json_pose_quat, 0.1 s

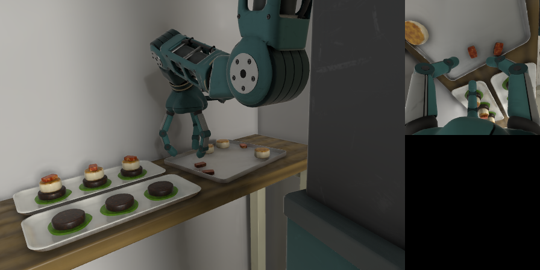R 420 30 53, -1 0 -100, -76 65 1, 61, tips 0 -39 153, 34 19 153, -33 19 153. Base. Camera -237 245 255, 91 -35 -24, -37 -93 -5
{"arm": {"position": [0.420, 0.030, 0.053], "rotation": [0.003, 0.417, -0.909, -0.003], "gripper": 0.061, "thumb": [0.000, -0.039, 0.153], "index": [0.034, 0.019, 0.153], "middle": [-0.033, 0.019, 0.153]}, "base": [0.000, 0.000, 0.000]}

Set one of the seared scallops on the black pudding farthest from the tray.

{"arm": {"position": [0.462, -0.007, 0.053], "rotation": [-0.001, 0.429, -0.903, 0.000], "index": [0.034, 0.020, 0.153]}}
